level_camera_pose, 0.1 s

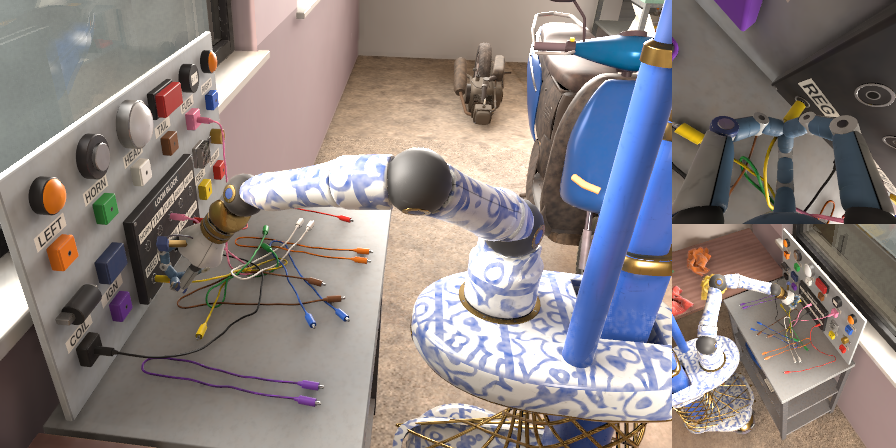R -310 672 915, -62 78 8, -11 -19 98, 0, tips 0 -8 133, 7 3 130, -6 5 134. Base. Camera 742, 0 51 86, 100 -1 0
R423668479438578508489481598000t500500500i500500500m500500500 B500500500

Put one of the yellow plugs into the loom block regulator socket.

R420668479436576509489480597009t500516487i484491485m523485477
